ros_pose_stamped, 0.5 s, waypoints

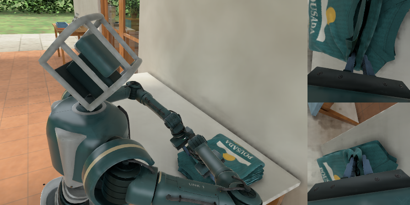R 504 -170 81, 48 -30 -83, -86 1 -50, 21. L 502 26 81, 49 -21 -85, -87 -2 -50, 22. Base. Camera -84 -600 757, 44 78 -45, 88 -47 6
right_pose: {position: {x: 0.5035, y: -0.1698, z: 0.0812}, orientation: {x: -0.645, y: 0.705, z: -0.284, w: 0.081}}
right_gripper: {position: 0.0213}
left_pose: {position: {x: 0.5024, y: 0.0264, z: 0.0808}, orientation: {x: -0.666, y: 0.693, z: -0.254, w: 0.108}}
left_gripper: {position: 0.0218}
base: {forward: 0.0000, left: 0.0000, turn_left: 0.000}

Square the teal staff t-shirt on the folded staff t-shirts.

right_pose: {position: {x: 0.5076, y: -0.1694, z: 0.0924}, orientation: {x: -0.670, y: 0.708, z: -0.223, w: 0.025}}
right_gripper: {position: 0.0517}
left_pose: {position: {x: 0.5058, y: 0.0255, z: 0.0904}, orientation: {x: -0.685, y: 0.700, z: -0.196, w: 0.050}}
left_gripper: {position: 0.0519}
base: {forward: 0.0001, left: 0.0000, turn_left: 0.000}
